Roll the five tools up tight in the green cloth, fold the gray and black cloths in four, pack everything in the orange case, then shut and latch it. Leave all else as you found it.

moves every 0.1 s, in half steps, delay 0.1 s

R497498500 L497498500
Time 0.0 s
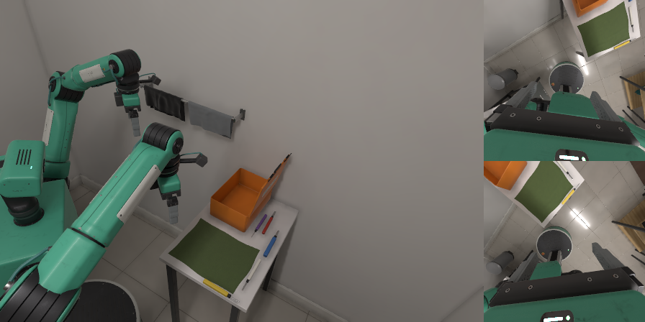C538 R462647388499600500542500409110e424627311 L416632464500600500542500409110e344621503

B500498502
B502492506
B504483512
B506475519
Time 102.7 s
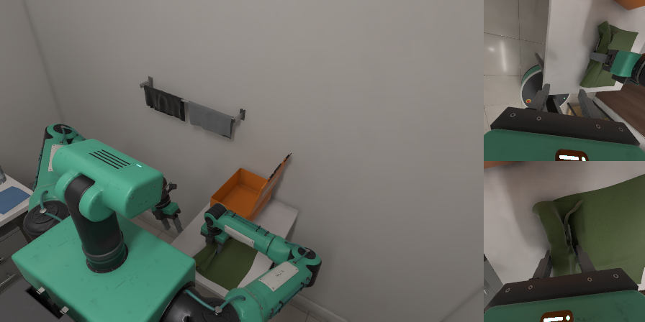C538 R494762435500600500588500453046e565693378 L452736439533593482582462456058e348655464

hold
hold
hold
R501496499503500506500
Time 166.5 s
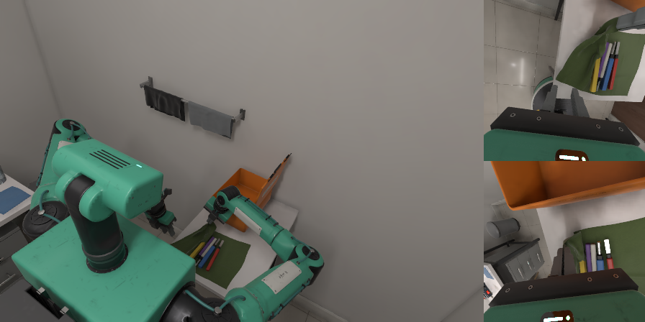C538 R486744458469593517582536455002e565691379 L448739436525597505586480453028e356651467

R483504517491500483500 L523508467510498504500e574504518
R485510516491500483500 L529510472507498507500
R483516515491500483500 L535510475504496507500
R483520515490500482500 L538508478504494507500
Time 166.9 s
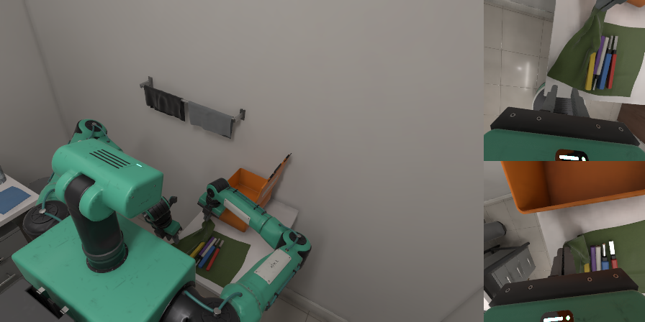C538 R482746462481598510586521454002e556687389 L454742429521597513588487453028e374652471

R483520515491500480500 L538508481506494508500
R485520513493500482500 L538510481504494510500
R485520513491500483500e443492534 L538510478503494508497
R483520515490500482500e437490534 L538510478504494507500
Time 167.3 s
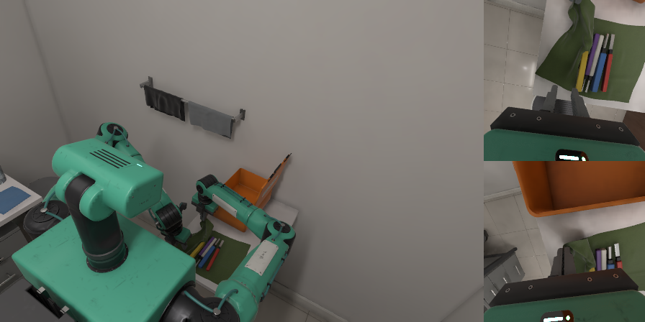C538 R479751466495600503588506453002e545685397 L463744425514598516590495457028e392654472

R483518515493500482500 L536512479504496507500
R486522512493500485500 L529516484
R492524509494500486500 L525522488
R492524506495500487500 L521526490
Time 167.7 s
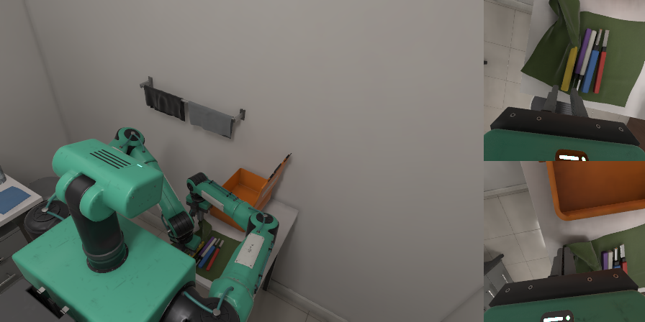C538 R475756469508600496588491453002e531684403 L471747421508598519592500460025e406658471

R493520504494500489500 L518524490
R496512502 L513514493
L504504496
hold
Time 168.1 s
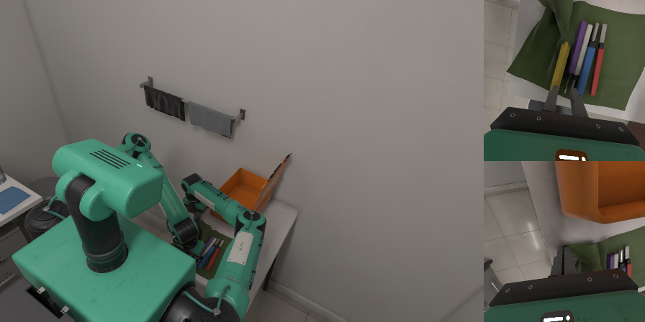C538 R474760471515598491587482453002e523686405 L474752420508598519592500460025e411662470

hold
hold
hold
hold
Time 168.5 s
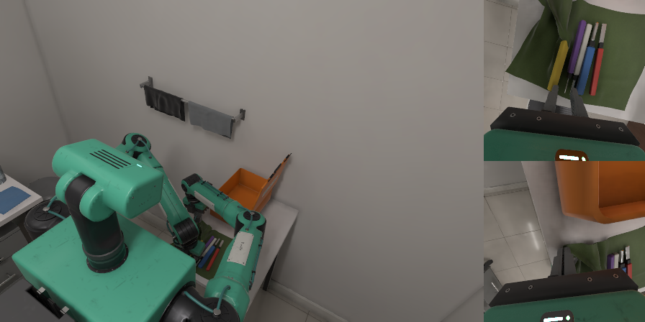C538 R474760471515598492587483453002e523686405 L474752420509598519592500460025e411662470

hold
hold
hold
hold
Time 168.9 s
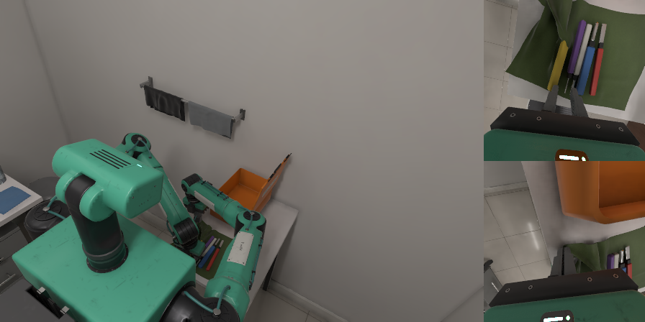C538 R474760471515598492587483453002e523686405 L474752420509598519592500460025e411662470

hold
hold
hold
hold
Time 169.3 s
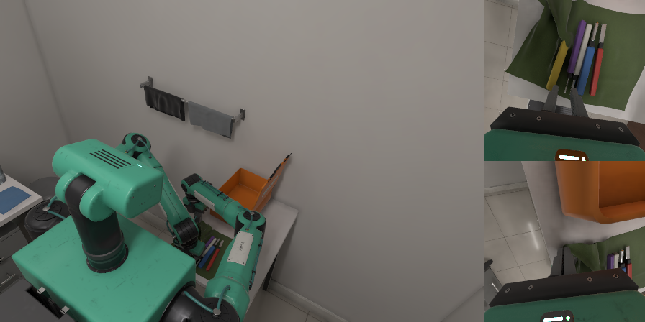C538 R474760471515598492587483453002e523686405 L474752420509598519592500460025e411662470

hold
L493502507500508500503e490490502
L486504517500516500505
L485506522500518500500
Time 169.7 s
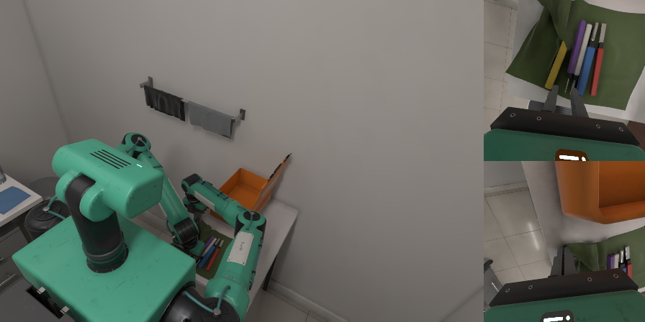C538 R474761471515598492587483453002e523686405 L474753421509598519591500458028e410661470

L485506522500518500500
L484506523501518501500
L485506519501516501500
L493508510500510500500
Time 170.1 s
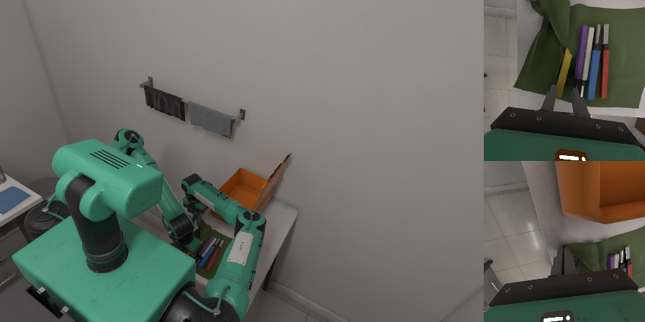C538 R474760471515598492587483453002e523686405 L470754426511598518584500445030e403659471

L497512503500504500503
L500514500
L501514499
L503514497
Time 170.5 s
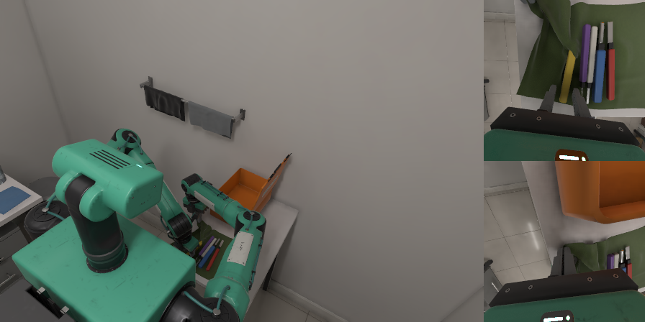C538 R474760471515598492587483453002e523686405 L469757428512598517581500442033e401660472

L501514499
L501508499
hold
hold
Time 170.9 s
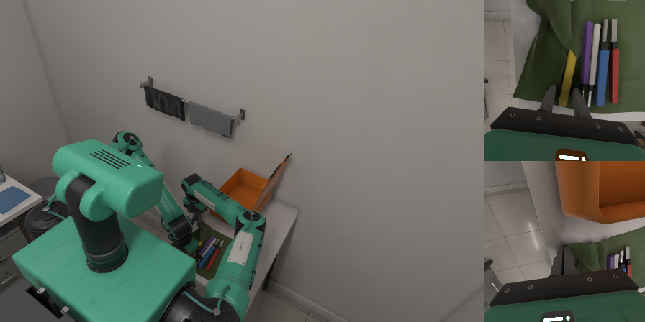C538 R474760471515598492587483453002e523686405 L469760428512598517581500442033e402662472

L500498497500500500492
hold
L500498497500500500492
hold
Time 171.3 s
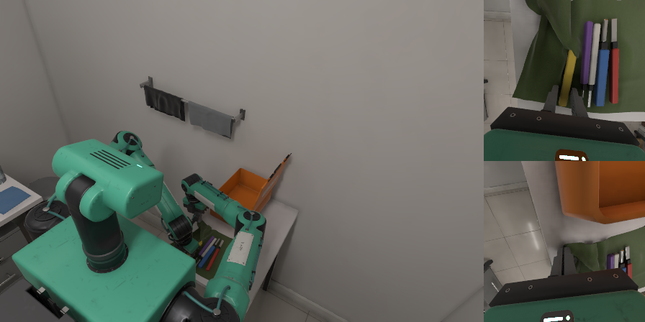C538 R474760471515598492587483453002e523686405 L469760428512598517581500442025e402662472

L501500499500500500493
hold
hold
hold
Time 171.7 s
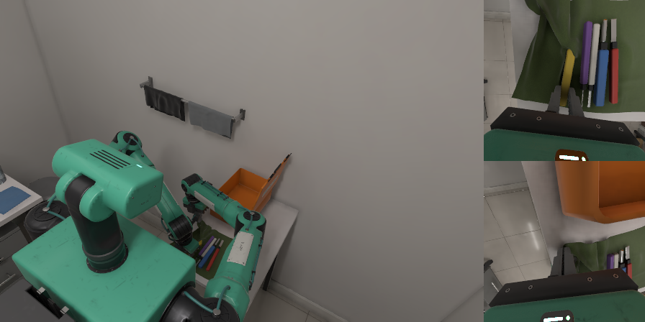C538 R474760471515598492587483453002e523686405 L469760428512598517581500442015e402662472

L498498496500500500494
L497496494
L497494494
L497494494
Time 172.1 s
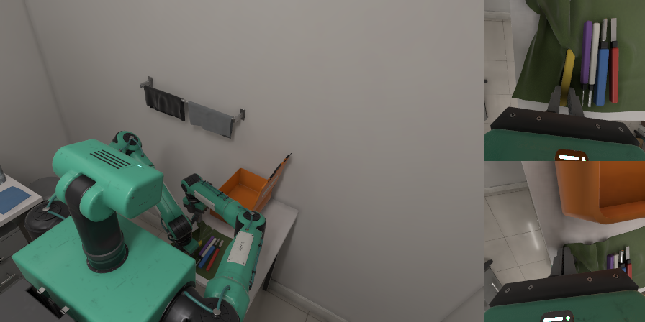C538 R474761471515598492587483453002e523686405 L469760428512598517581500442015e401662472

L497496492
L496496490
L494498489
L494498489
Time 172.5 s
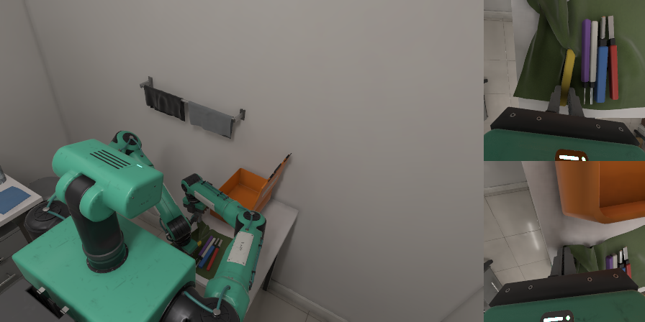C538 R474760471515598492587483453002e523686405 L468759427512598517581500442015e401662472

L494498489
L494496489
L494496489
L496498490
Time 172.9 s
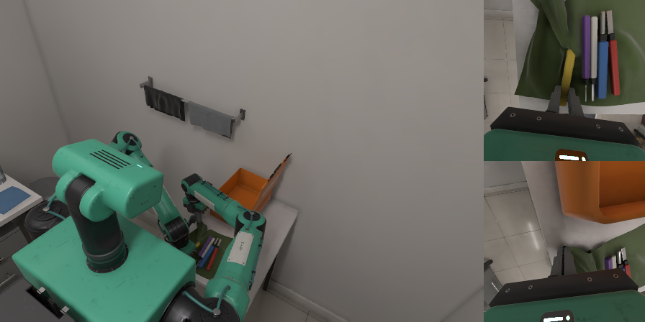C538 R474760471515598492587483453002e523686405 L467759425512598517581500442015e401662472

L496498490
L494498489
L494498489
L494498489
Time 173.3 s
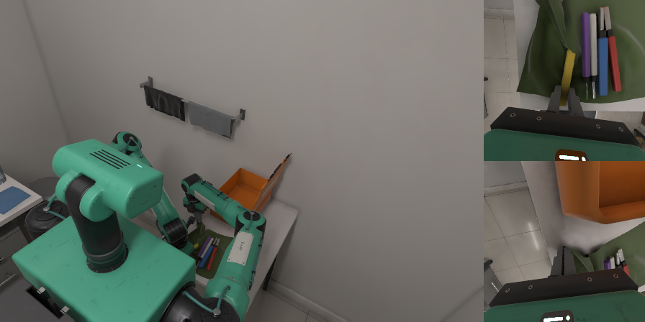C538 R474760471515598492587483453002e523686405 L466759423512598517581500442015e401663472

L495498487
L495498487
L494496489
L494496489
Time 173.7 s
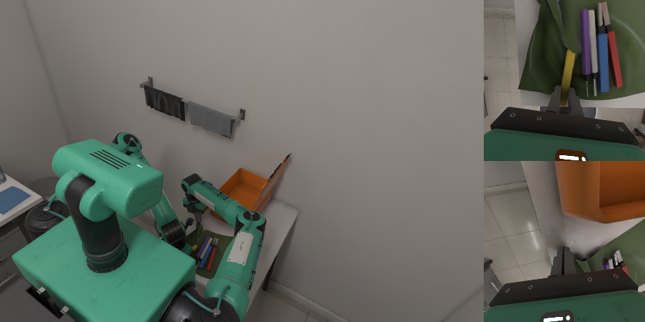C538 R474760471515598491587483453002e523686405 L464759421512598517581500442015e401664472

L494498489
hold
hold
hold
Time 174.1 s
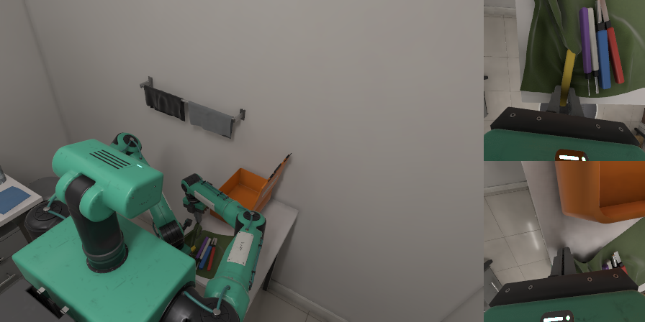C538 R474760471515598491587483453002e523686405 L463759420512598517581500442015e401664472

hold
L501498496
L501496496500500500500
L504490496500496500500
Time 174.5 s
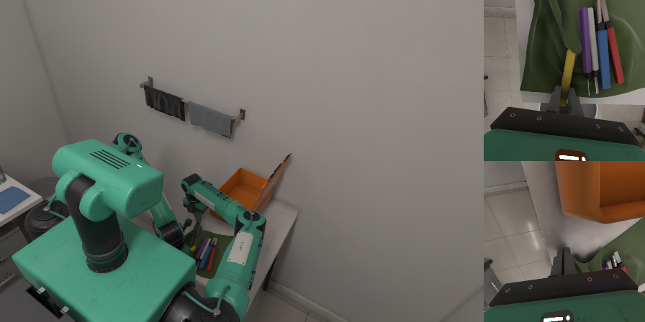C538 R474760471515598491587483453002e523686405 L463759420512598517581500442015e401664472

L506486494500494500500
L504486493500494500500
L507488493501492501500
L510492493501486501500
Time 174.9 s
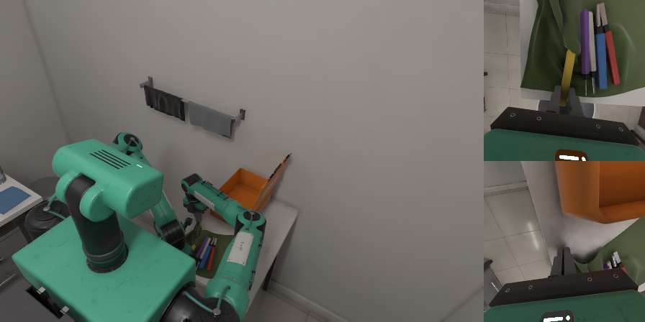C538 R474760471515598491587483453002e523686405 L464756420511598517584500446015e402663472

L514496491500482500500e516506498
L514498491500480500500e516508498
L514496491500480500500e517508497
L514496491500480500500e518508495
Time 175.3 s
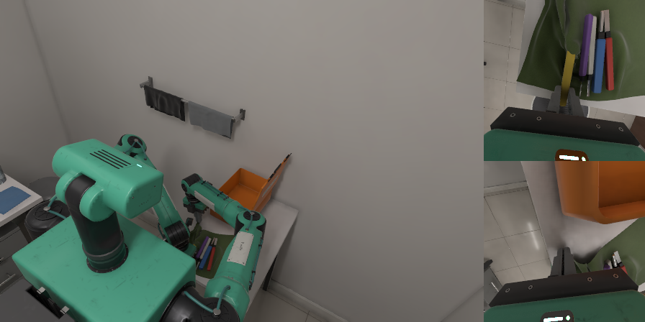C538 R474760471515598491587482453002e523686405 L467756418508598519591501459015e406665471

L514496491500480500500
L513496490500480500500
L510498493501484499500
hold
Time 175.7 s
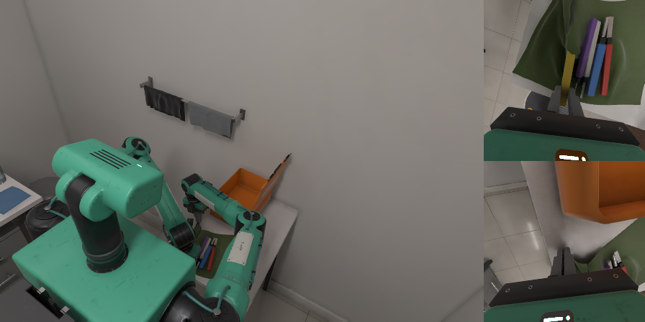C538 R474760471515598491587482453002e523686405 L469755417505598520596501473015e410666470

L501498496500498500500
hold
hold
hold
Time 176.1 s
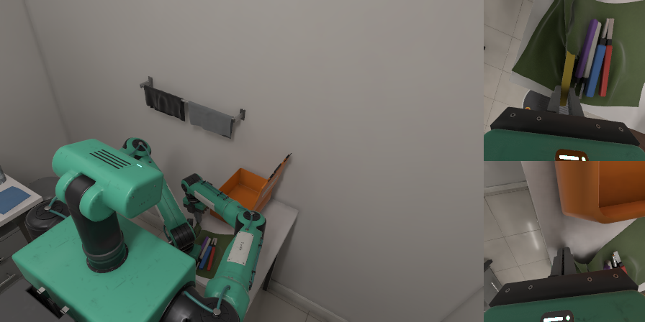C538 R474760471515598491587482453002e523686405 L470755417505598520597501475015e411667470

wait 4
L500498494
L500498492
L498498490
L498496490
L498496490
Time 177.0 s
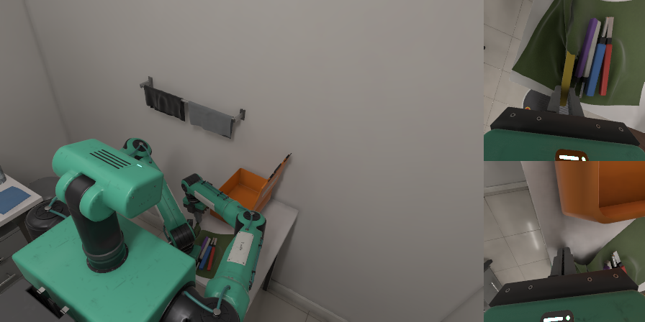C538 R474760471515598491587482453002e523686405 L470756416505598520597501475015e411667470

L500498489
L498498487
L498496487
L498496487
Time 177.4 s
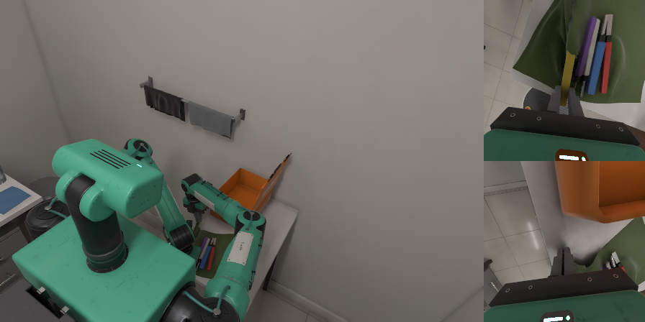C538 R474760471515598491587482453002e523686405 L469755415505598520597501475015e412668469

L498498487499500499500
L498498487
L498496487
L498496484
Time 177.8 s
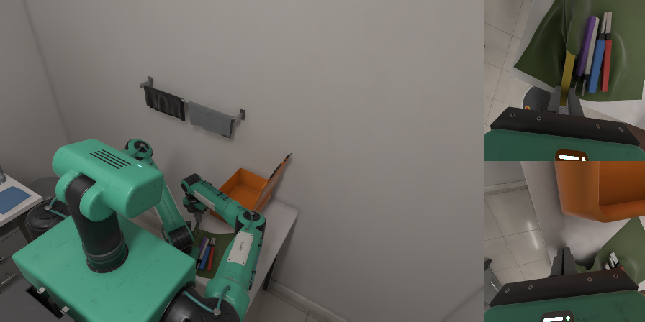C538 R474760470515598491587482453002e523686405 L469755414505598520597500476015e412668469

L498496484
hold
hold
hold
